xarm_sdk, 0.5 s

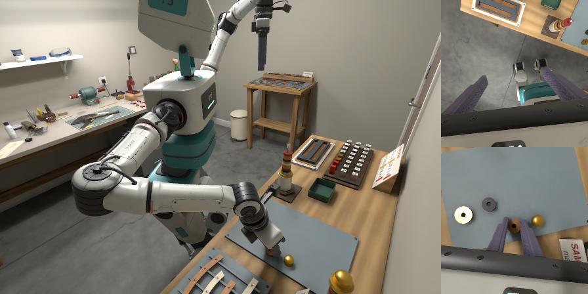R 413 -390 17, 27 26 -93, 69 -72 0, 29. L 337 160 439, 0 0 -100, 0 -100 0, 128. Base. Camera 389 -832 604, -22 85 -49, 97 22 -5
right.set_servo_cartesian([412.9, -389.7, 17.0, 179.9, -22.2, 43.6])
right.set_gripper_position(190)
left.set_servo_cartesian([336.7, 160.3, 439.2, 179.9, 0.0, 0.1])
left.set_gripper_position(850)
base.move(0.0, 0.0, 0.0)

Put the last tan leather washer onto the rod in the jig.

right.set_servo_cartesian([415.1, -378.0, 59.3, 179.9, -22.2, 44.4])
right.set_gripper_position(2)
base.move(-0.1, 0.0, 0.0)
